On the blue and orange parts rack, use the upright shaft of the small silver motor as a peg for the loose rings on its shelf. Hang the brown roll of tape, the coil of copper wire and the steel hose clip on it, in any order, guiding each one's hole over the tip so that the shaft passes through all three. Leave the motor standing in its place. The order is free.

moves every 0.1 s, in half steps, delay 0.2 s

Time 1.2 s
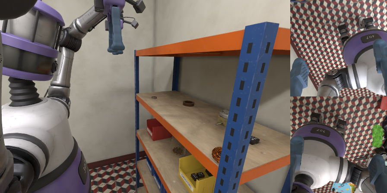C515 R480495351500600500534500406100e465478282 L470495412500600500534500406100e404478437

hold
L510510505501500497500
L525524513504500492500e509510527
L544542524506502485500e518522549
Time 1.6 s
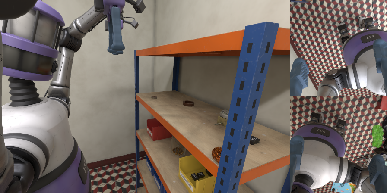C515 R480495351500600500534500406100e465478283 L470495412500600500534500406100e404478437

L561558533506502479500e526534565
L571566538507502477500e527538565
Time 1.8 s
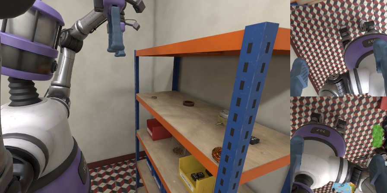C515 R480495351500600500534500406100e465478282 L473499414504600502533501406100e405479439

L574568539507502477500e527538558
L573566537507502477500e520534548
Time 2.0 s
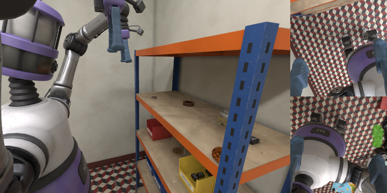C515 R480495351500600500534500406100e465478282 L481506418512599504533500406100e407482446

L571566536509502476500e521536546
L571564538509502476500e523538543
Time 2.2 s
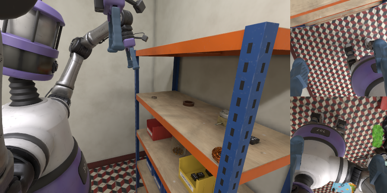C515 R480495351500600500534500406100e465478282 L489513422521598507532500405100e411487452

L576564538507502477500e519534534
L576562538507502477500e517528526
